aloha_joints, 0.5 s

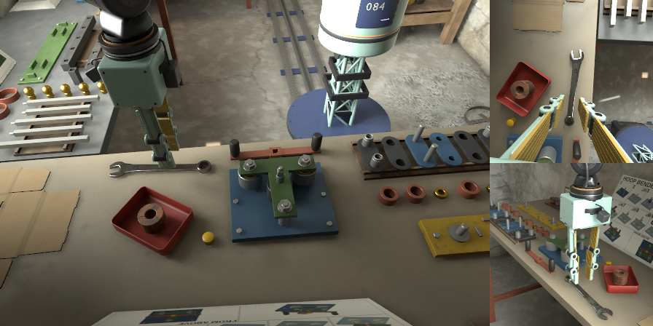R joints 43 58 81 0 42 52, 699 -630 66, 0 0 -100, -100 9 0, 38. Torso joints 167. Camera 1179 -469 562, -65 0 -76, 6 100 -5
[0.755, 1.006, 1.407, -0.004, 0.730, 0.907, 0.21, 0.167]

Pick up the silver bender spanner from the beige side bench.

[0.757, 1.052, 1.404, -0.004, 0.687, 0.887, 0.21, 0.166]
